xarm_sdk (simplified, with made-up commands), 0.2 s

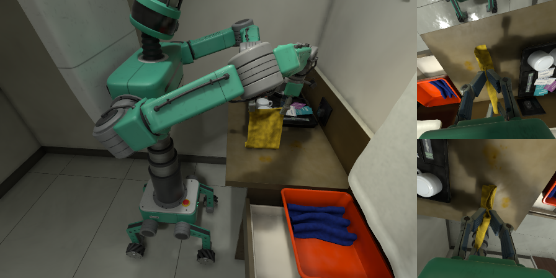R 525 43 955, -9 0 -100, -1 -100 0, 7. L 401 44 962, 14 0 -99, 1 100 0, 4. Base. Camera 287 -686 1400, -7 76 -64, 100 8 -1
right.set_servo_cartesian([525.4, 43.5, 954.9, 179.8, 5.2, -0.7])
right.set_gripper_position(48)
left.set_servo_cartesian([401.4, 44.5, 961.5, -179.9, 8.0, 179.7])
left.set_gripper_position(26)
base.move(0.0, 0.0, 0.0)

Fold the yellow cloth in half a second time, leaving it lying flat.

right.set_servo_cartesian([525.7, 64.1, 980.4, 179.8, 5.2, -0.7])
right.set_gripper_position(44)
left.set_servo_cartesian([401.8, 64.0, 987.1, -180.1, 7.9, 179.7])
left.set_gripper_position(0)
base.move(0.0, -0.1, 0.0)
